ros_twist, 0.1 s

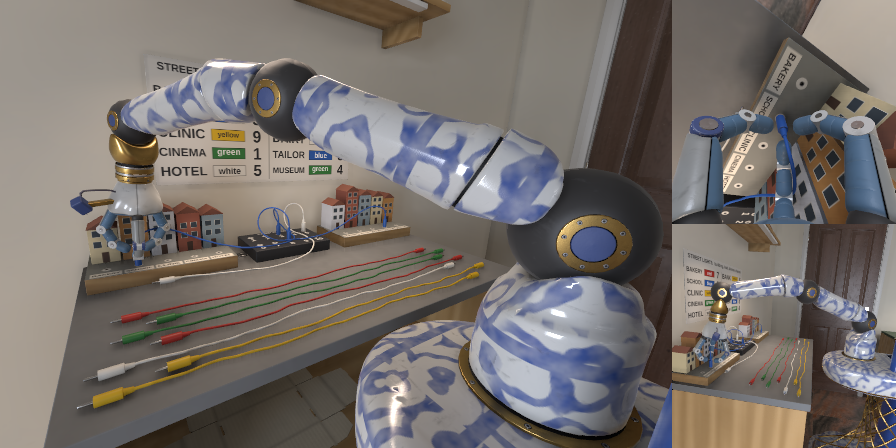R 652 341 55, 14 8 -99, 99 2 14, 25, tips 0 -21 134, 17 10 133, -17 10 133. Base. Camera -45 341 279, 80 -55 -25, -56 -83 4

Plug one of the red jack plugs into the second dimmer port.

twist: {linear: {x: -0.001, y: 0.002, z: 0.056}, angular: {x: 0.00, y: -0.01, z: -0.04}}
gripper: {position: 0.029}
thumb: {thumb_x: 0.000, thumb_y: 0.016, thumb_z: -0.006}
index: {index_x: 0.000, index_y: 0.000, index_z: 0.000}
middle: {middle_x: 0.000, middle_y: 0.000, middle_z: 0.000}
cmd_vel: {linear: {x: 0.000, y: 0.000}, angular: {z: 0.00}}
